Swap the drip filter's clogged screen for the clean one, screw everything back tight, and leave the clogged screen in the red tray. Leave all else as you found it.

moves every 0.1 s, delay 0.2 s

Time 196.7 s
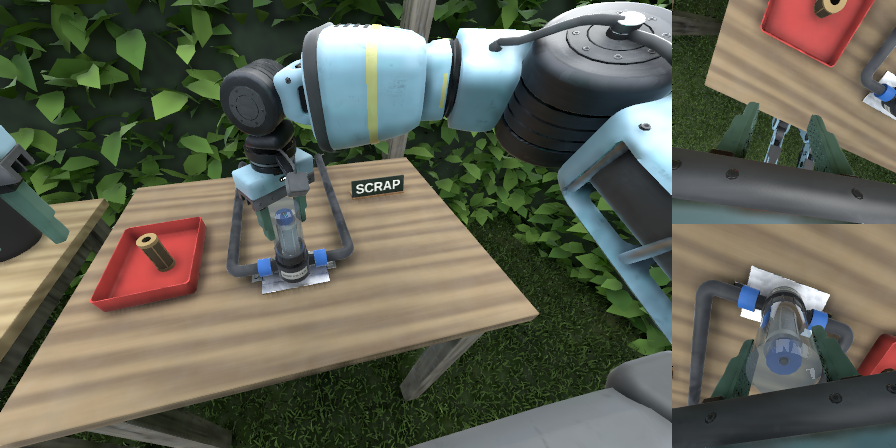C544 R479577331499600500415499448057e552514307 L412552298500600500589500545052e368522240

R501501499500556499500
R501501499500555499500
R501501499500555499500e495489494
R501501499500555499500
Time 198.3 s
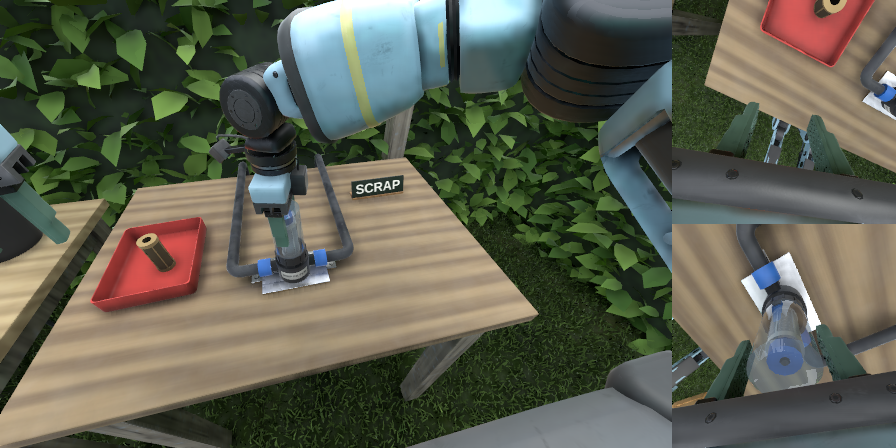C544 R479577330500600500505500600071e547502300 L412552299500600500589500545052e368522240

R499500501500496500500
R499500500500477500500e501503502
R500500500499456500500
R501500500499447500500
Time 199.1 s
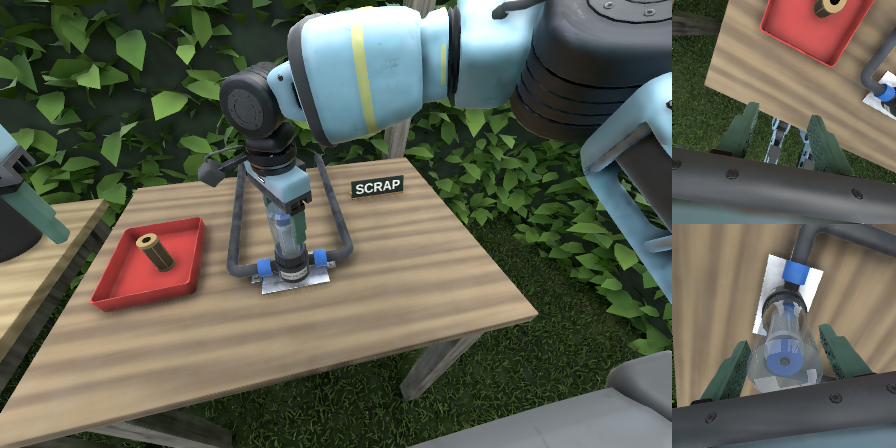C544 R479577330500600500427500569071e549507303 L412552298500600500589500545052e368522239

R500501500499445500500
R499500500499445500500e501509504
R500500500500445500500
R500499500500445500500
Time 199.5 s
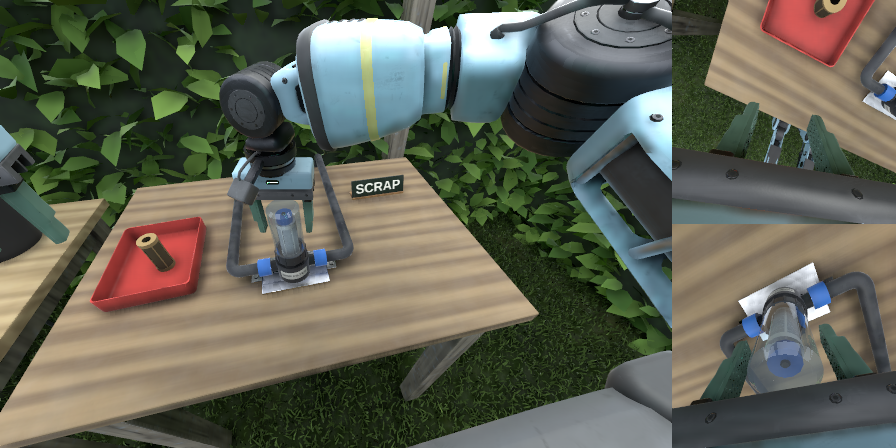C544 R479577330500600500400500492071e551511306 L412552298500600500589500545052e368522240

R500500500500445500500e502510504
R500500500500445500500
R500500500500445500500e501508503
R500500500500445500500
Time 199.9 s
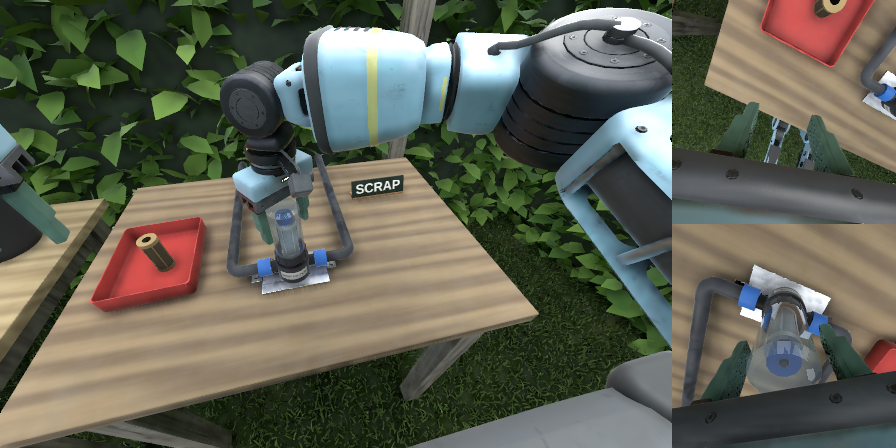C544 R479577330500600500439500420071e552516307 L412552298500600500589500545052e368522240

R500500500500445499500e500507502
R500500500500446500500
R499500500500446500500e499506502
R500501500500445500500
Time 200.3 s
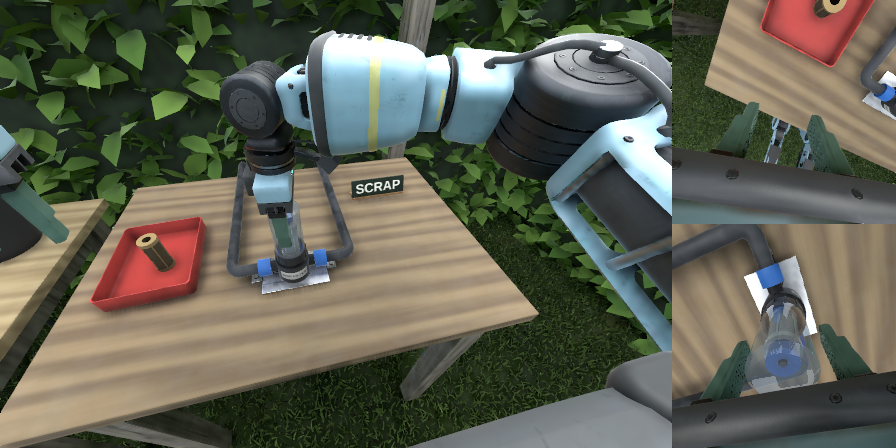C544 R479577330500600500518500402071e552519309 L412552298500600500589500545052e368522240

R500500500500444500500e501504501
R500500500500445500500
R499499500500445500500
R500500500500445500500e499506502
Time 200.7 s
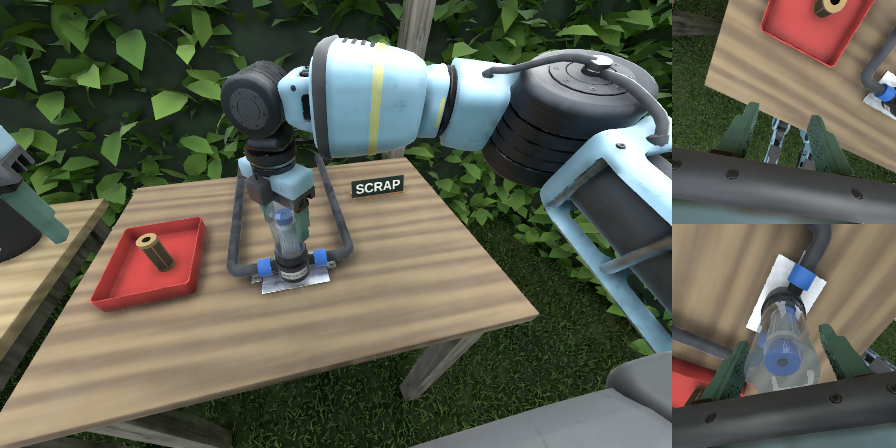C544 R479577330500600500585500448071e553522309 L412552298500600500589500545052e368522239

R500501500500446499500
R500500500500445500500e500505501
R500501500500445500500
R500499500500445500500e500503501
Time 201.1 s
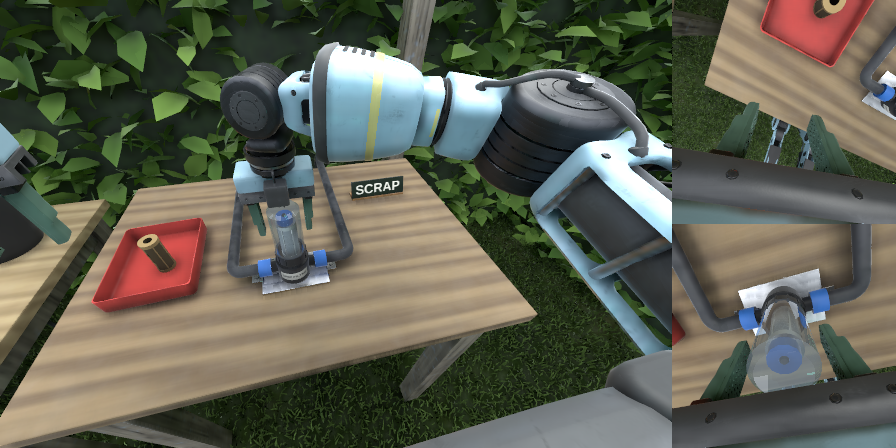C544 R479578330500600500596500528071e553526310 L412553299500600500589500545052e368522240

R500500500500449500500
R500500500500468500500
hold
hold
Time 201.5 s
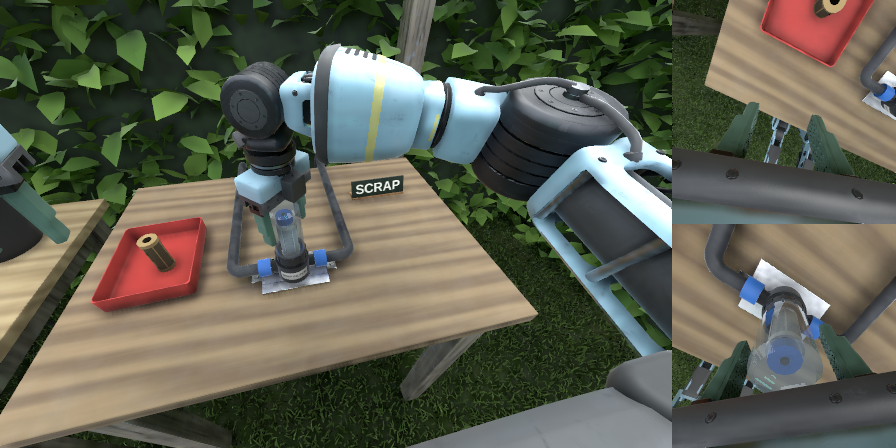C544 R479578330500600500550500587071e553527311 L412552299500600500589500545052e368522240

R500500500500500500460
R500500500500500500460
R500500500500500500460
R500500499500500500490
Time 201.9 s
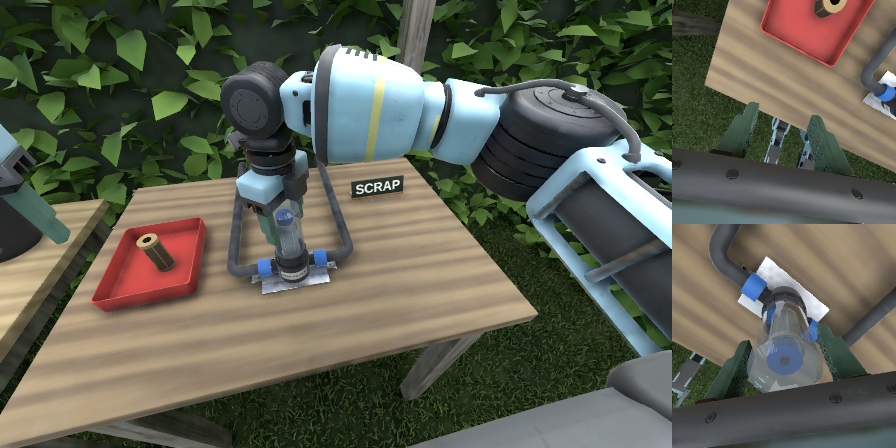C544 R479577331500600500546500589058e553528311 L412553299500600500589500545052e368522240

R500500499500504500490
R500500499500523500490e499497500
R500501499500544500500
R500501499500554500500e499494499
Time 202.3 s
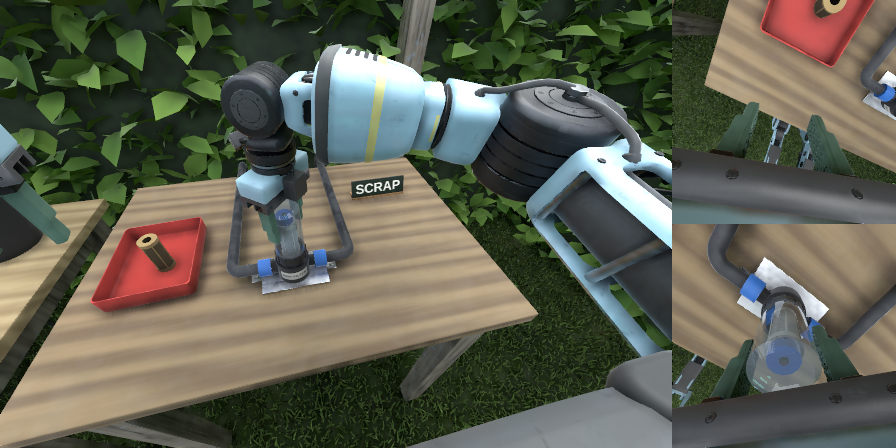C544 R479577330500600500552500585058e553528311 L412553299500600500589500545052e368522240

R500501499500556500500
R500501499500556500500e500494499 Le500499499
R500501500500555500500
R500501500500555500500e500493498
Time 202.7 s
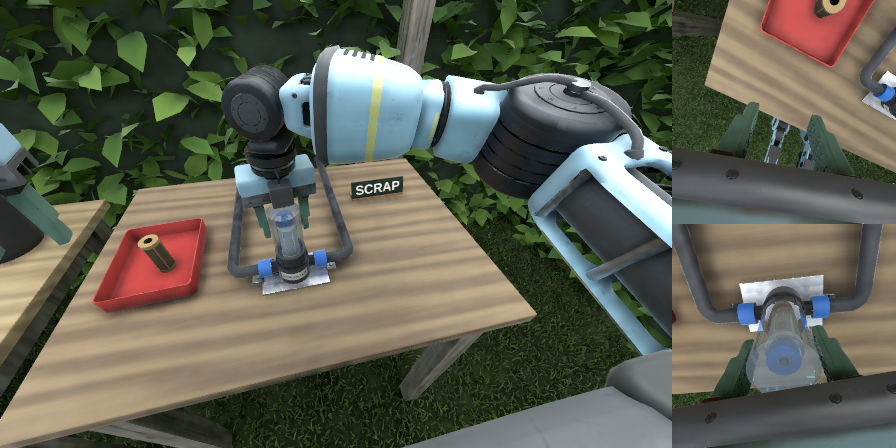C544 R479578331500600500598500522058e553526310 L412553299500600500589500545052e368522240

R500501500500555500500
R500501500501555500500
R500501500501555500500e500492498
R501501500501555500500
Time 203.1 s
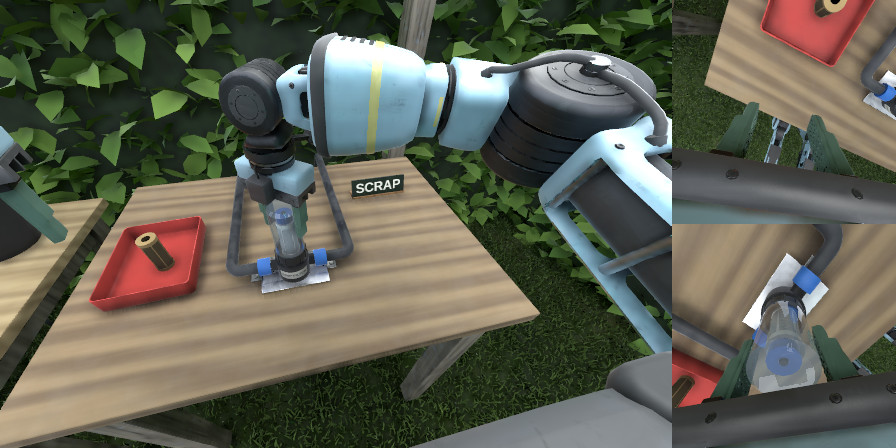C544 R479576330500600500582500443058e553522309 L412552298500600500589500545052e368521239

R501501500501555500500
R501501500501555500500e499492498
R501501499501555500500
R501501499501556499500e498491497
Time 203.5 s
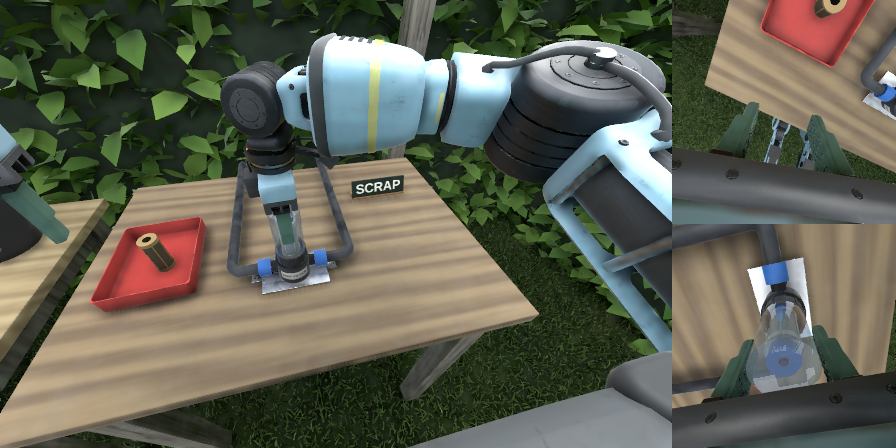C544 R479577330500600499513499401058e553520309 L412552298500600500589500545052e368522239

R501501499501555499500
R501501499501555499500e498490496
R501501499501555499500
R501501499501555499500e497490496
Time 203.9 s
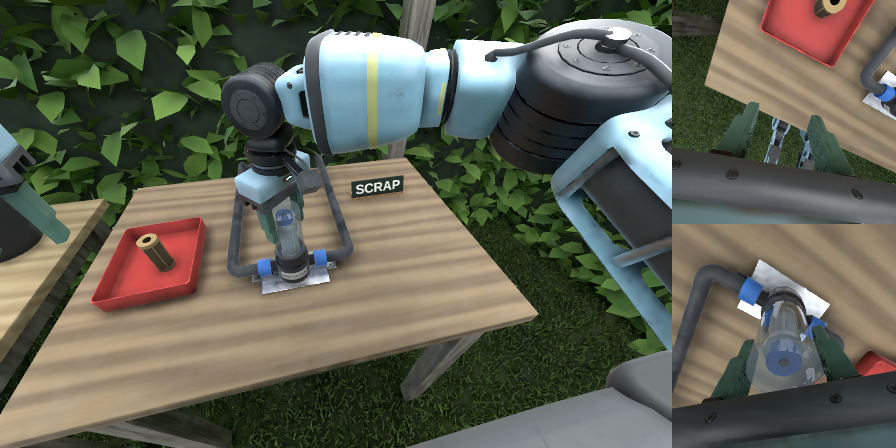C544 R479578331499600499435499424058e552517308 L412552299500600500589500545052e368522239

R501501499500555499500
R501501499500555499500e496489495
R501502499500555499500
R501502499500555499500e495488494
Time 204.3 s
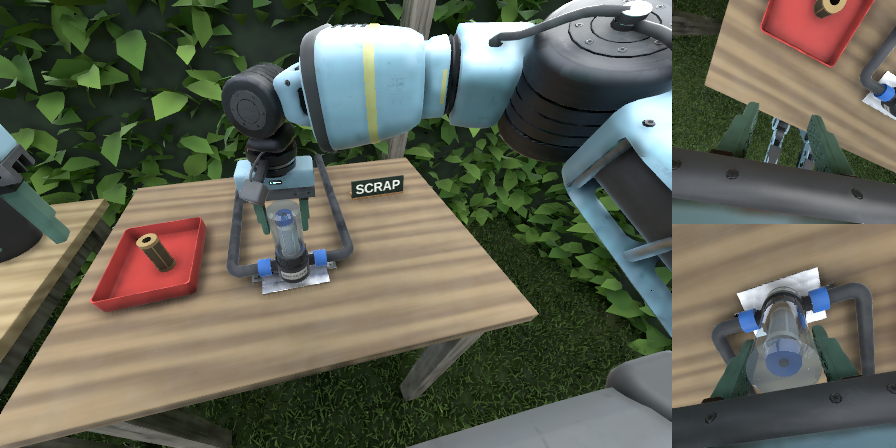C544 R479578331499600500400499498058e551513306 L412552299500600500589500545052e368522239

R501502499500555499500
R501502499500555499500
R501502499500555499500e494489493
R501502499500555499500
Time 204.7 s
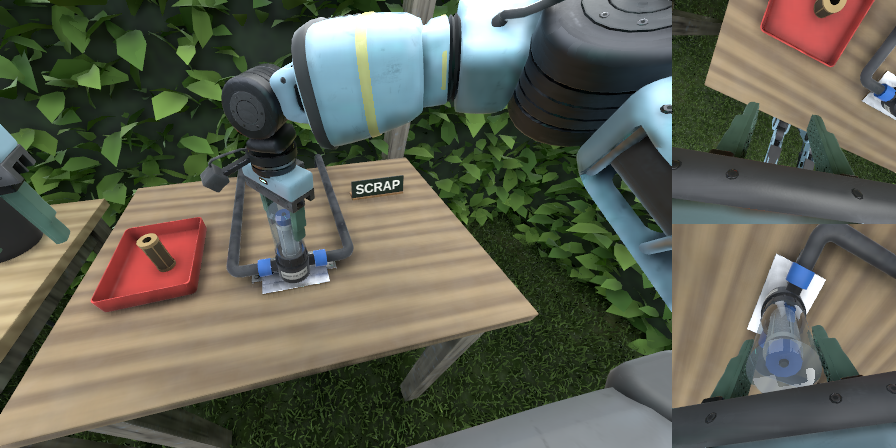C544 R479578331499600500431499572058e550508304 L412552299500600500589500545052e368522239

R501502499500551499500e492488492
R501502499500532499500
R501502499499511499500
hold
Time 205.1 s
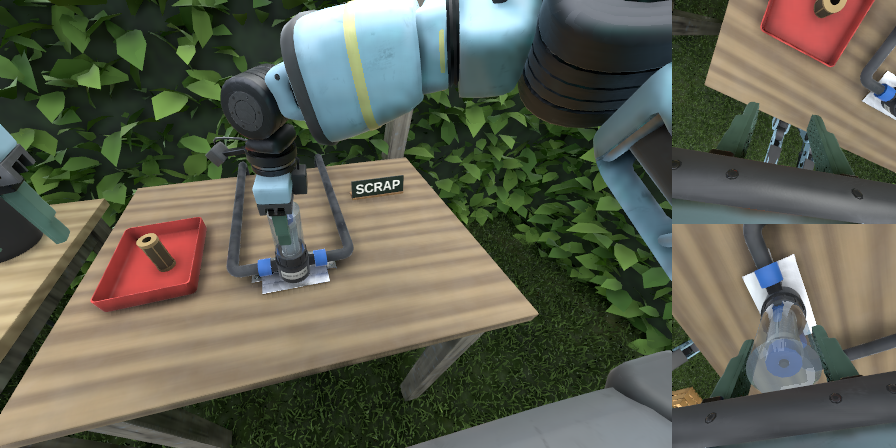C544 R479578331499600500500500600058e547503301 L412552299500600501589500545052e368522239

hold
R501502499499500499514
hold
hold
hold
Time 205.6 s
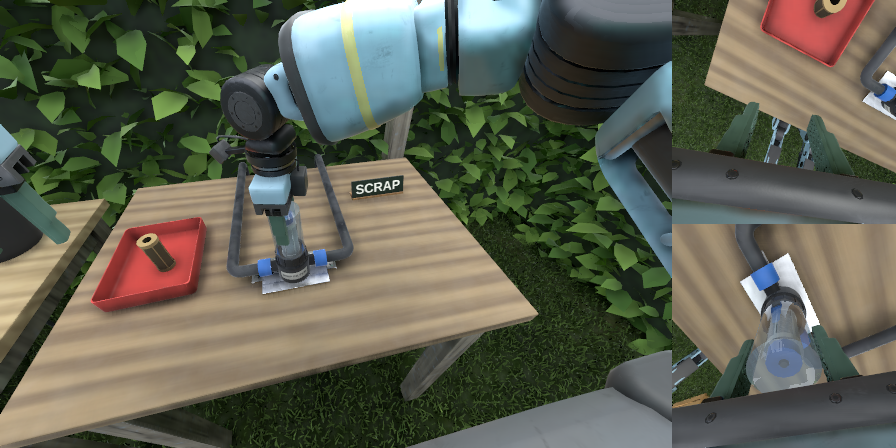C544 R479578330499600500505500600062e547503301 L412553299500600500589500545052e368522239

R500499500500488500500
R500499500500467500500
R500500500500453500500e505509506
R500500501500449500500
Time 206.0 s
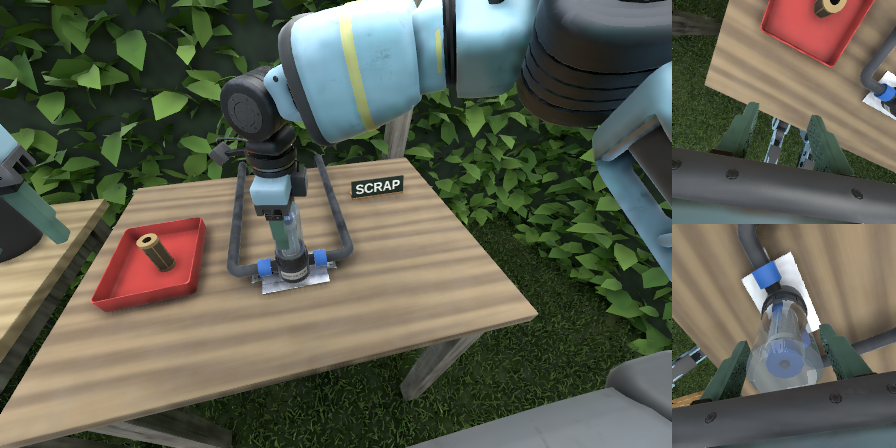C544 R479578330500600500498500600072e547503301 L412552299500600500589500545052e368522239

R500500500500449500500e504510506
R500500500499449500500
R500500500499449500500e503510505
R500500500500449500500
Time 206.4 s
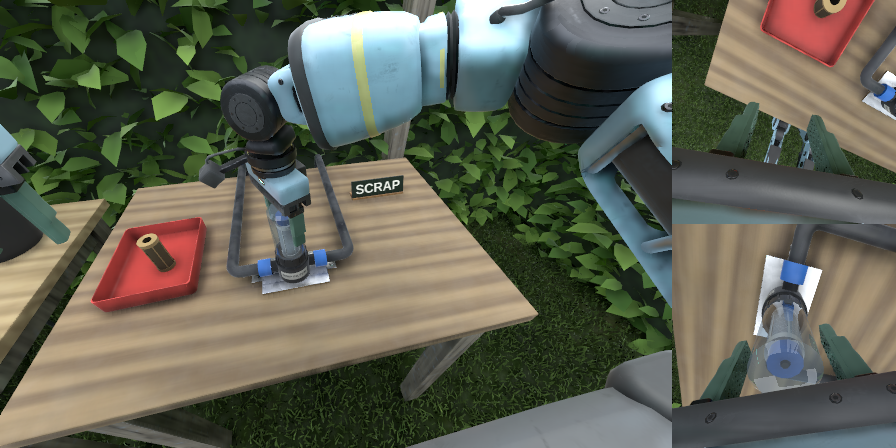C544 R479578330500600500431500573072e549508304 L412553299500600500589500545052e368522239

R499500500500448500500
R500500500500448500500e503509504
R500500500500449500500
R500500500500449500500e501507503
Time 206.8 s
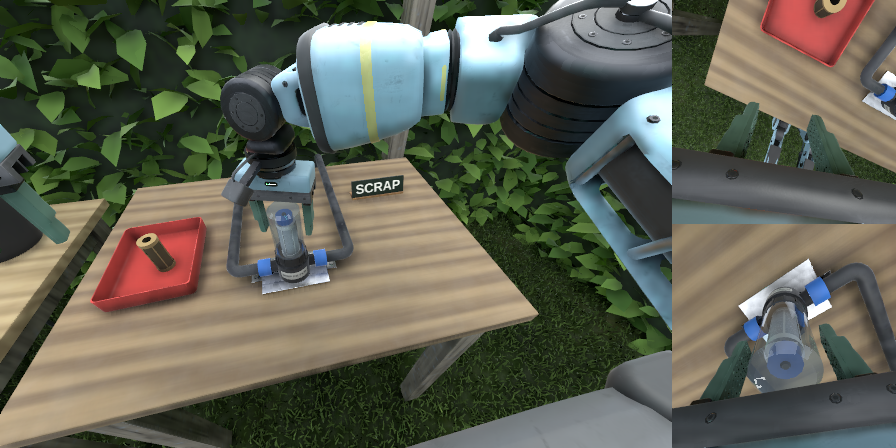C544 R479578330500600500400500493072e551513306 L412552299500600500589500545052e368522239

R500500500499461500500
R500500500500481500500
hold
hold
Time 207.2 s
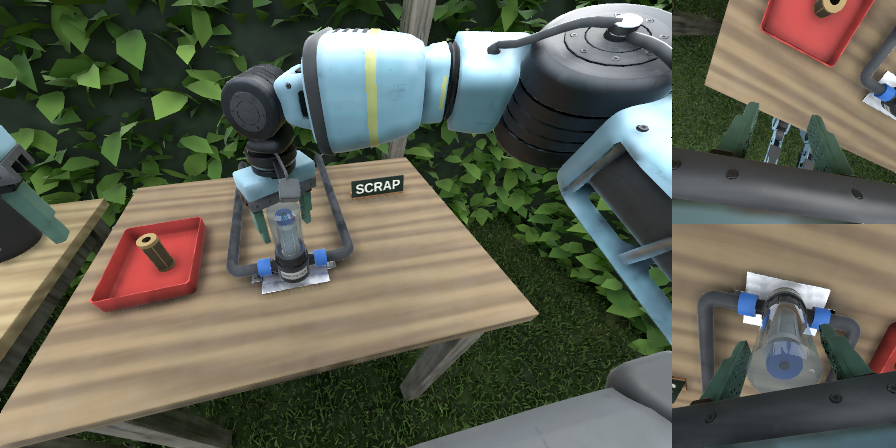C544 R479578330500600500422500437072e552515307 L412552298500600500589500545052e368522239

R500500500500501500460
R500500500500500500460
R500500500500500500460
R500500500500500500490
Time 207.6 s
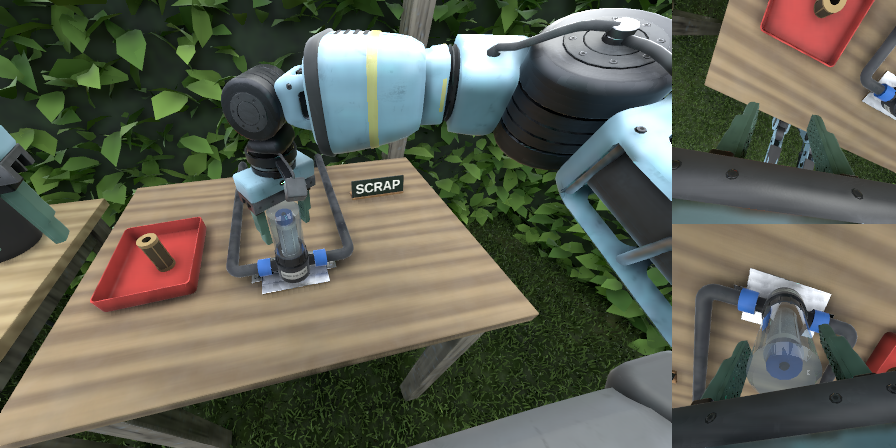C544 R479578330500600500425500434058e552516307 L412552298500600500589500545052e368522239

R500500500500511500490
R500500500500530500490
R500500500500542500500e497492497
R500500500500546500500
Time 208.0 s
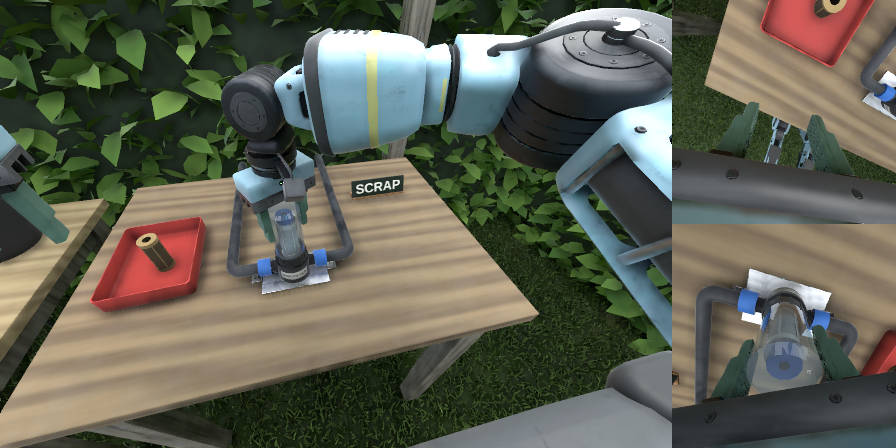C544 R479578330500600500421500439058e552516307 L412552298500600500589500545052e368522239

R500500500500547500500e497491496
R501500500500547500500
R501500500500542500500e497491496
R501500500500536500500
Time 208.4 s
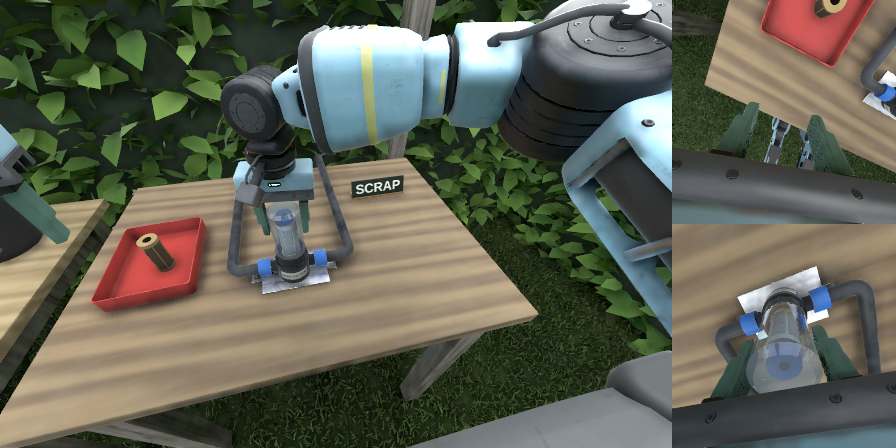C544 R479578330500600500400500502058e551512306 L412552299500600500589500545052e368522239

R501500500500532500500
R501500500500530500500
R502500500500530500500e497492496
R503500501500532499500
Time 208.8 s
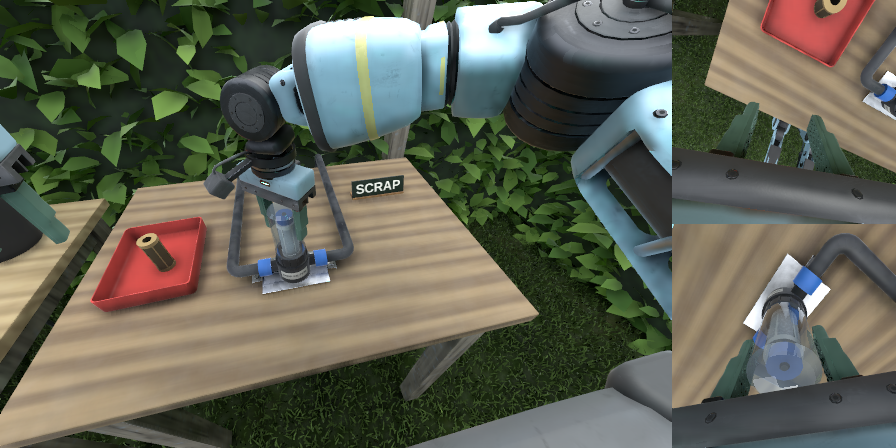C544 R479578330500600500416500554058e550509305 L412552299500600500589500545052e368522239

R503500501500526499500
R503500501500515499500
hold
hold
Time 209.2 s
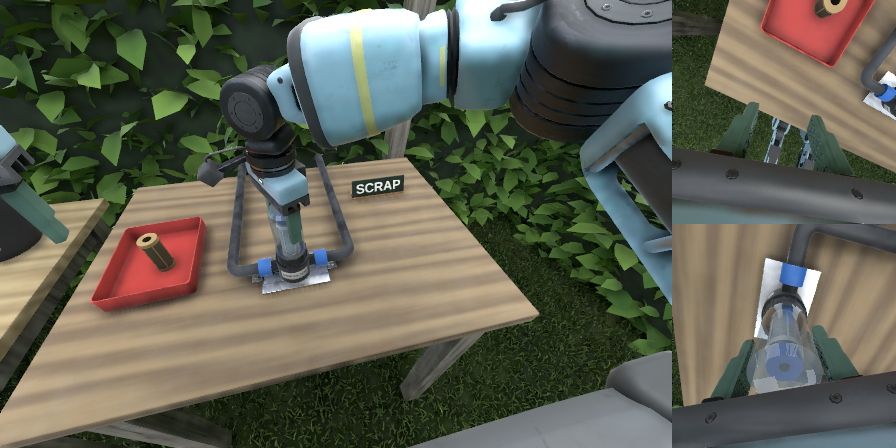C544 R478578330500600500442500581058e549507303 L412552298500600500589500545052e368522239

R502500500500505499527
hold
R501500500
R500500500500502500500
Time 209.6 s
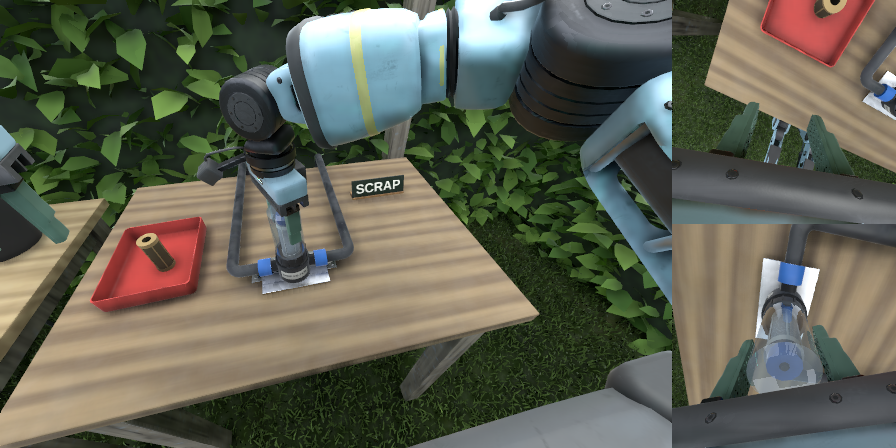C544 R479578330500600500444500583066e549507303 L412552298500600500589500545052e368522239

R500499500
R500491500
R500482500
R500470501
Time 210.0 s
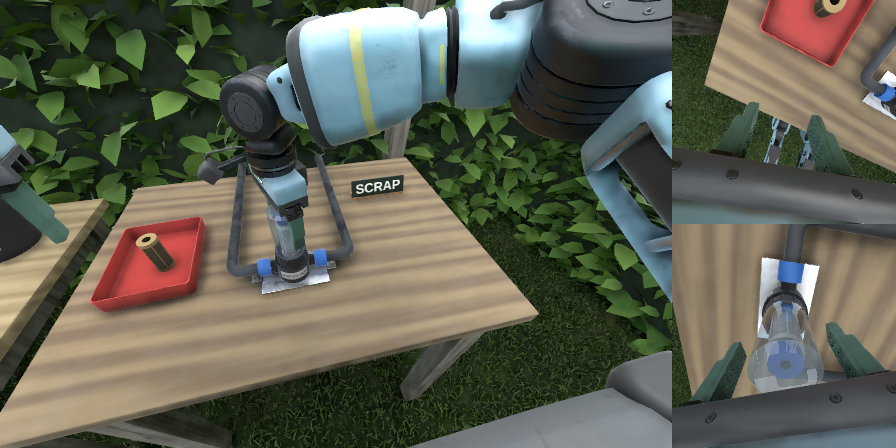C544 R479578330500600500446500584085e549506303 L412552298500600500589500545052e368522239

R500461500e501484492
R502458499e501482490
R506460498e504483491
R517471497e518488496
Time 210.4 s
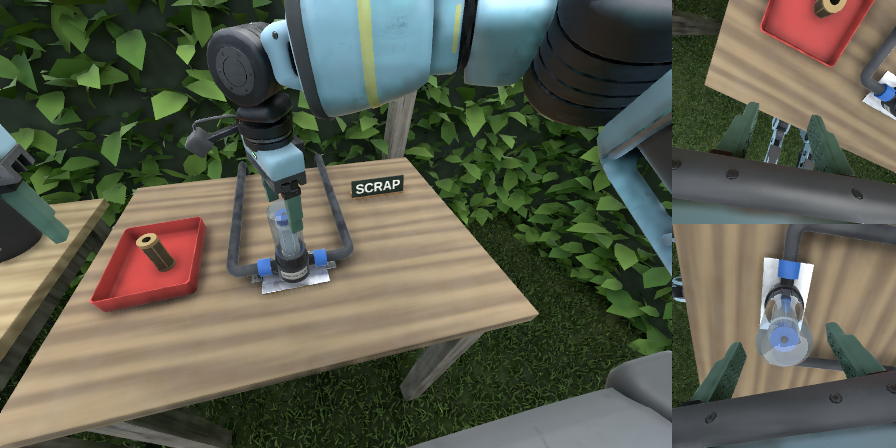C544 R479566330500600500447500585085e549502301 L412552299500600500589500545052e368522239

R530480494e533493501
R542490491e545498503
R549494490e553504503
R551495489e554506500
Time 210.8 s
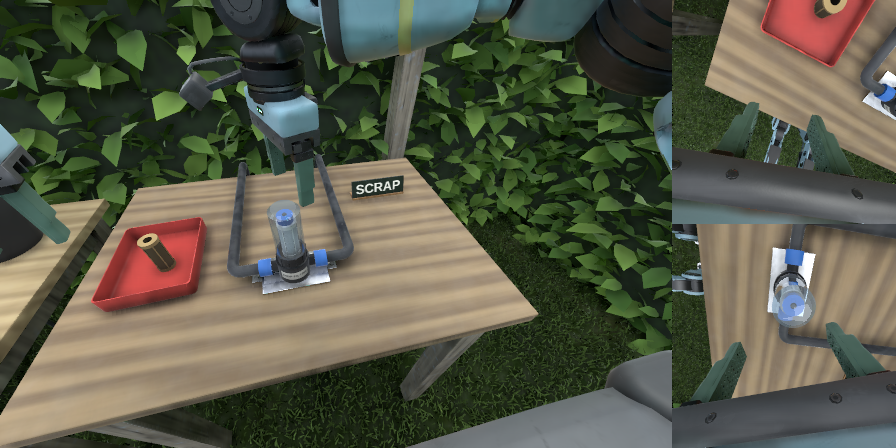C544 R486552329500600500446500584085e557497299 L412553299500600500589500545052e368522239

R551496489e553511499
R549495489e550511495
R546496490e544507491
R536497492e533504490
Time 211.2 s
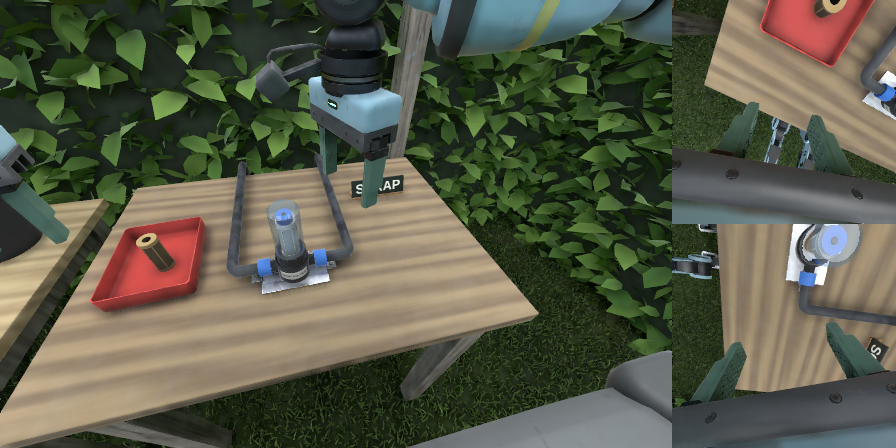C544 R508550323500600500446499584085e581499299 L412552298500600500589500545052e368522239

R523498495e521502492
R511500498
hold
R500500500
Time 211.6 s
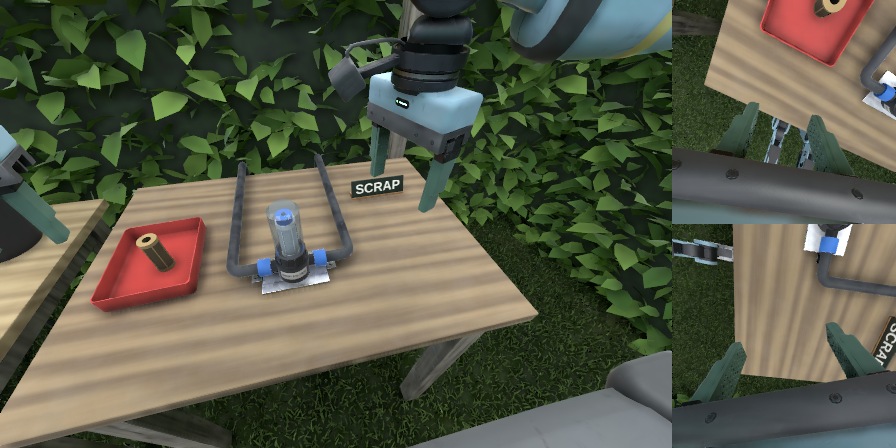C544 R524548320500600500446500584085e596501295 L412552298500600500589500545052e368522239

hold
hold
hold
hold
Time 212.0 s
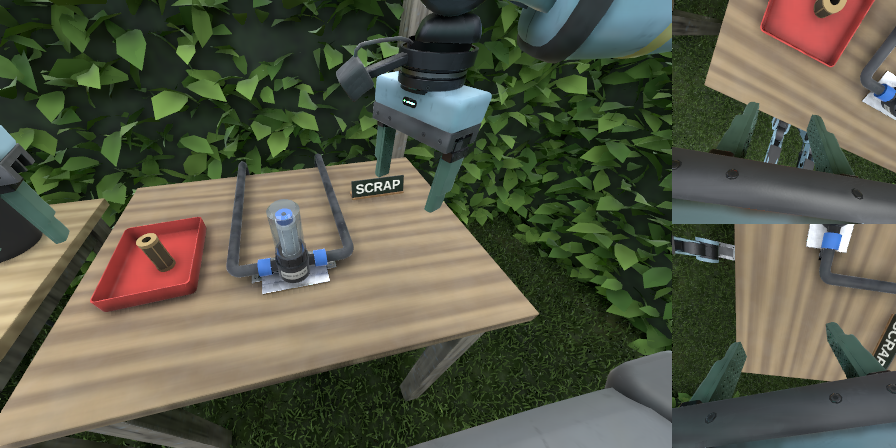C544 R525548320500600500446500584085e597501294 L412552298500600500589500545052e368522239

hold
hold
hold
hold
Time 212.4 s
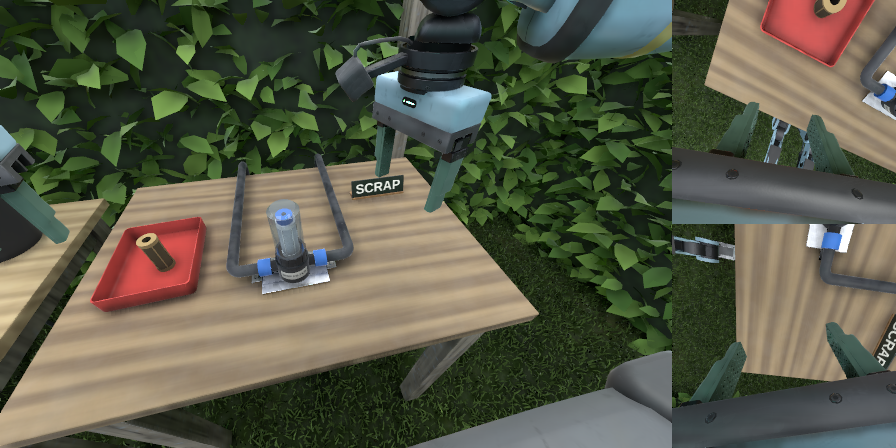C544 R525548320500600500446500584085e597501294 L412552298500600500589500545052e368522239

done
